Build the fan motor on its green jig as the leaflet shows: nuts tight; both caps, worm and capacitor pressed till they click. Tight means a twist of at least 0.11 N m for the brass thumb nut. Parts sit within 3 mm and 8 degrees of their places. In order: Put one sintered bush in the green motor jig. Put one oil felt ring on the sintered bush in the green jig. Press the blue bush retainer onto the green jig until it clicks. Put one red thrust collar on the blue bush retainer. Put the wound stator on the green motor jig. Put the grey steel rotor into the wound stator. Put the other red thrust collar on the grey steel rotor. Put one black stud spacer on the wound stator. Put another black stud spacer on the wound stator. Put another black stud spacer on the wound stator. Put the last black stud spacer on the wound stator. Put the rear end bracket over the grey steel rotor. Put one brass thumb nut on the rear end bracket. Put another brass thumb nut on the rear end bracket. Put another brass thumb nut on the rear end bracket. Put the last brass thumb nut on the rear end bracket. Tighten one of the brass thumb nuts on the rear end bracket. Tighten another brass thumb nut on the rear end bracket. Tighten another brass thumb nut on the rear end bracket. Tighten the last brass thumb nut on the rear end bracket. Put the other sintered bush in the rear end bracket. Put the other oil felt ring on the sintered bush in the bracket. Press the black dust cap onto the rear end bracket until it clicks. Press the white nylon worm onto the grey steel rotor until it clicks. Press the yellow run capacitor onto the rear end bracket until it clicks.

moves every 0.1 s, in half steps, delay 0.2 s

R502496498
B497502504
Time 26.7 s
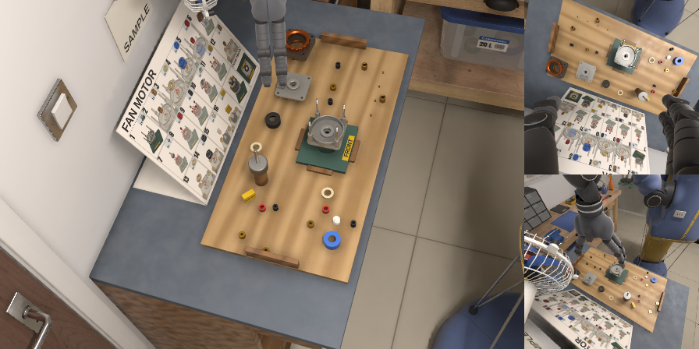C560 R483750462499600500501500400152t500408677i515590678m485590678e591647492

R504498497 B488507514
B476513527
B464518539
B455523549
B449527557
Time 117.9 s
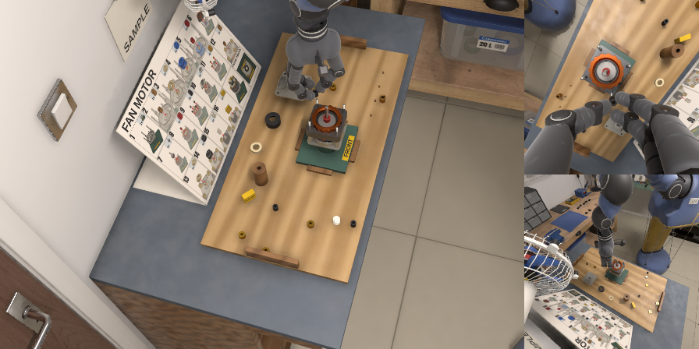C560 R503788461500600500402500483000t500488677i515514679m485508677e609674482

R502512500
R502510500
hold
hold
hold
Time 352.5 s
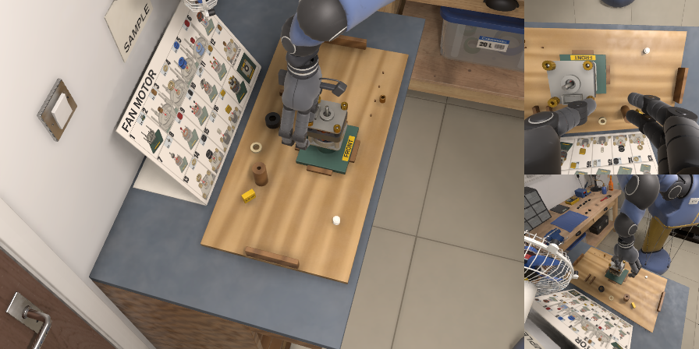C560 R497788435497600491479490403048t500464676i515535678m485535678e602671476

R531498505500404500500
R530496509500402500500
R529496515500400500500
R525496518500400500500
R520496523500400500500
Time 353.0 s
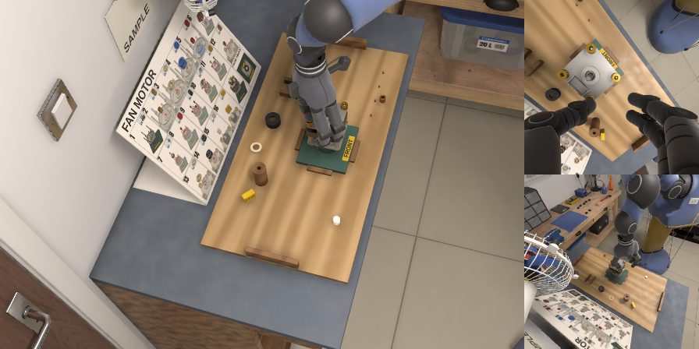C560 R505788438506600493569491428048t500464676i515535678m485535678e604661468

R517496526500400500500e488454439
R511496529500400500500
R507496529500402500500
R501496530500402502500
R495496529500398502500
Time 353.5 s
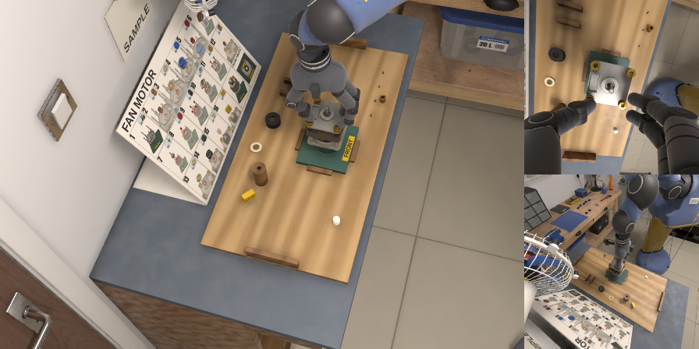C560 R508788445509600501599491511048t500464676i515535678m485535678e602649453

R490496526500396502500
R484496523500398502500
R481496520500402502500
R478496514500404502500e481498473
R477496508500402500500e485506493
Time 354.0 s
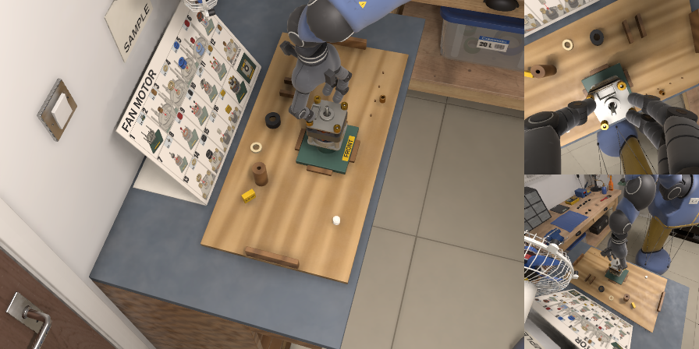C560 R503788452504600508550491586048t500464676i515535678m485535678e599641438

R475498506500402502500e486510502
R472498501500398502500e489510504
R473496495500396502500e489510504
R481494493500424502500e491508506
R493494495500464502500e491508506
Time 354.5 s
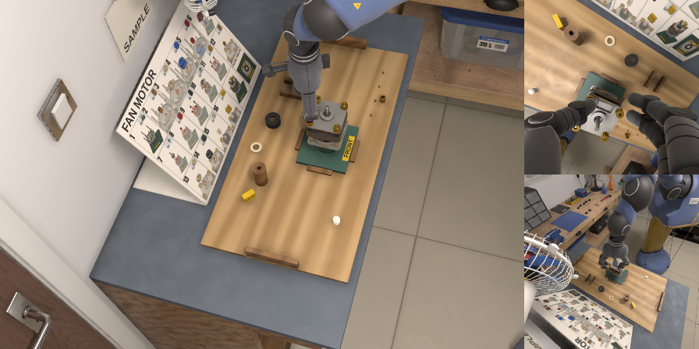C560 R496789453497600509469491595048t500464676i515535678m485535678e597641436

hold
hold
R504498499
R502508500e487518517
R504514499500506500500e486528535
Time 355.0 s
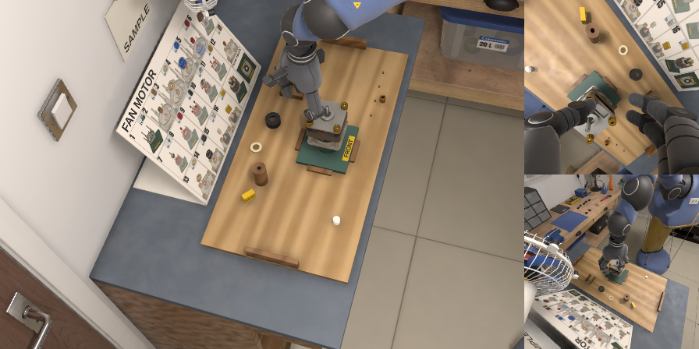C560 R495788452495600508455490589048t500464676i515535678m485535678e598641437

R513512502500536500500e492534550
R523510506500570500500e496534549
R529508505502590500500t500498501e497532543
R533508500504602499500e495530541
R534508494504608499500t500497502e495532541
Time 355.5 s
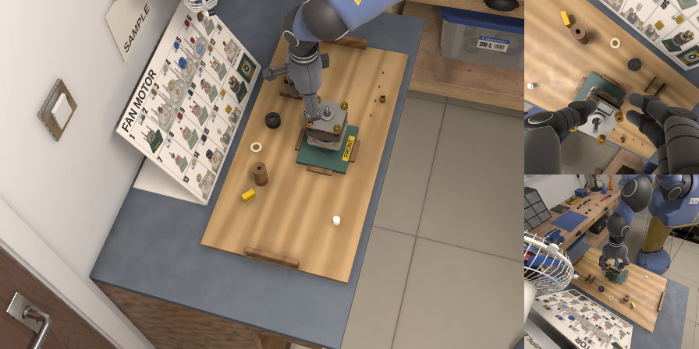C560 R498790453499600508495492600047t500466675i515535678m485535678e599647447

R532508488504608499500
R530508485504606497500
R527508479503606495500t500496502
R522508476503604495500
R518508473501602496500t500495502
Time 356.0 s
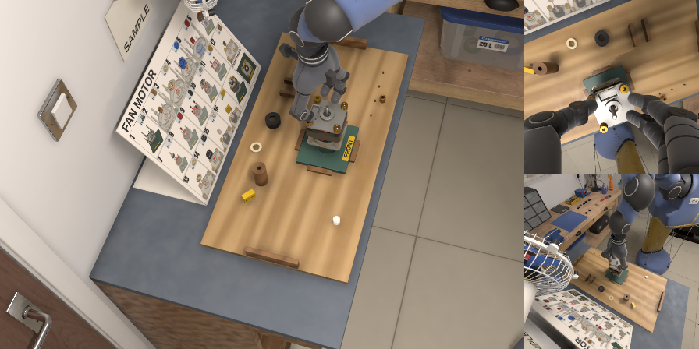C560 R506790449506600504585493553046t500466676i515535678m485535678e602655460

R513508471501598496500
R509508470501598496500t500494502
R503510471501592496500t500494502
R498510474499586496500t500494502
R496510474497586494500t500493502e483534519
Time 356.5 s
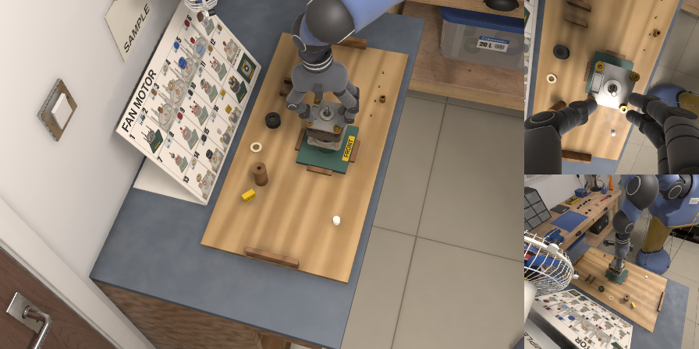C560 R507789442506600498597494476047t500466677i515535678m485535678e604665471

R490510475497590494500e483534519
R486510476497594496500t500493501e482548527
R480510481497596496500t500493501
R477510486496596499500
R476510490496596499500
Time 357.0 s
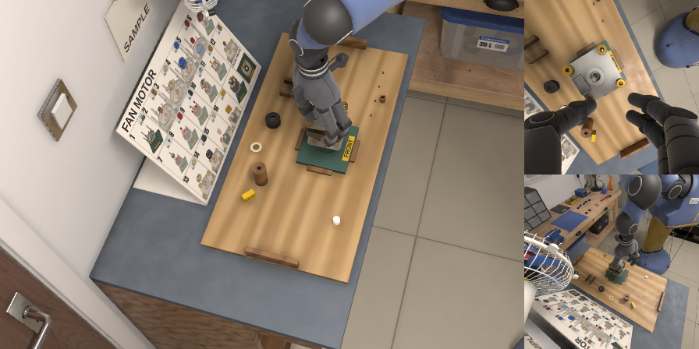C560 R503789436503600493548493413048t500465676i515535678m485535678e602674478

R475510496496598499500t500493502
R474510500496600499500
R475510506496602501500
R476510512496602501500
R479510518496602503500
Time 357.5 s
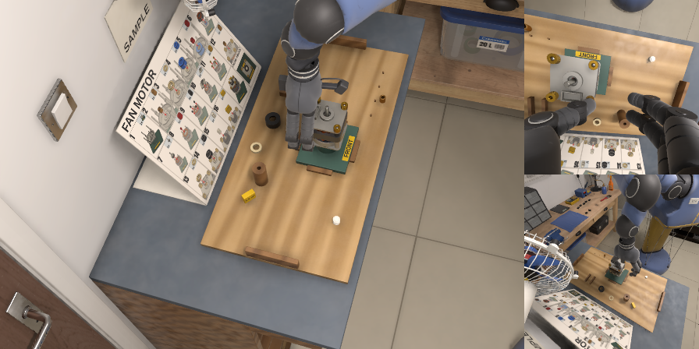C560 R495789436496600493461492408049t500463677i515535678m485535678e599684483

R483510521496604503500
R488510524498604502500
R493510528498604502500
R497510529498606502500
R505510530499606504500t500494501
